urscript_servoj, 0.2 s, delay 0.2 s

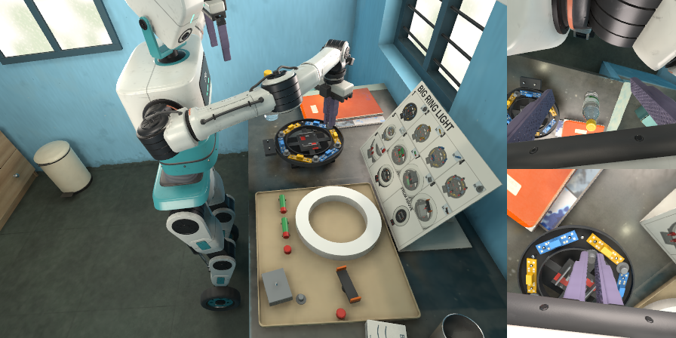R joints 101 -5 -107 52 -70 83 22, 539 36 110, -1 0 -100, 54 -84 0, 13. L joints 133 58 -69 132 -30 111 -69, 184 223 342, 0 0 -100, -35 93 0, 128. Torso joints 404. Base. Camera 294 -822 789, -4 70 -71, 99 -6 -11
servoj([1.7553, -0.0850, -1.8598, 0.9163, -1.2304, 1.4558, 0.3821]) # right
rq_move(230) # right
servoj([2.3205, 1.0187, -1.1984, 2.2999, -0.5316, 1.9452, -1.2006]) # left
rq_move(0) # left
set_torso([0.404])
set_base([0.000, 0.000, 0.0000])

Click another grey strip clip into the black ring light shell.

servoj([1.7042, -0.2260, -1.8629, 0.7025, -1.2413, 1.4655, 0.3201]) # right
rq_move(255) # right
servoj([2.3197, 1.0209, -1.1979, 2.3004, -0.5312, 1.9446, -1.2017]) # left
set_base([0.000, 0.000, 0.0005])
